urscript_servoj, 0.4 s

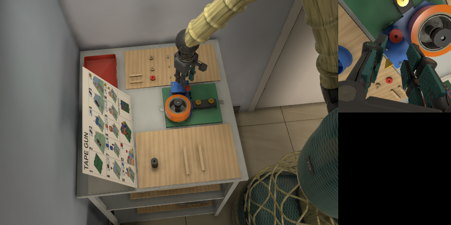R joints 154 10 -19 123 -1 -29 28, 577 -426 154, 1 0 -100, 76 65 1, 33. Torso joints 661. Base. Camera 682 320 1286, -2 -46 -89, -100 7 -1
servoj([2.6873, 0.1827, -0.3395, 2.1410, -0.0087, -0.5001, 0.4869])
rq_move(179)
set_torso([0.661])
set_base([0.000, 0.000, 0.0000])

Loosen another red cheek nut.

servoj([2.7021, 0.1402, -0.3486, 2.1788, 0.0611, -0.4997, 0.5783])
set_base([0.000, 0.000, 0.0003])
